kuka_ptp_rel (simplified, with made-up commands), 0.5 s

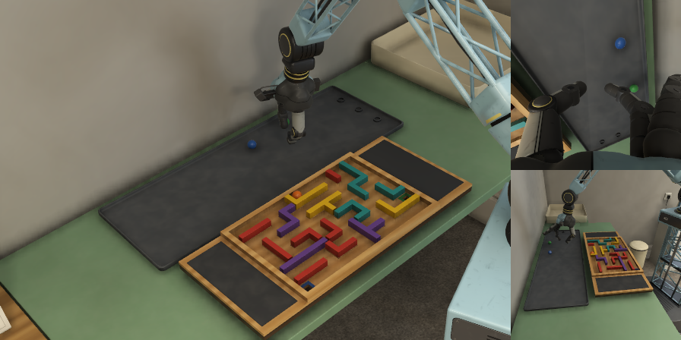R joints 25 48 -4 92 11 28 7, 761 -358 89, 20 -7 -98, 71 -68 19, 32, tips 0 -29 176, 30 121 160, 0 26 178, -30 124 157. Torso joints 548. Base. Camera -21 1083 1231, 42 -67 -61, -88 -48 -7

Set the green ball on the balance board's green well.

PTP_REL {A1 -4.26, A2 7.75, A3 -11.99, A4 -14.12, A5 12.56, A6 8.41, A7 34.23}
GRIP(31.8)
SET_index({index_x 0.0, index_y -0.2, index_z 1.4})
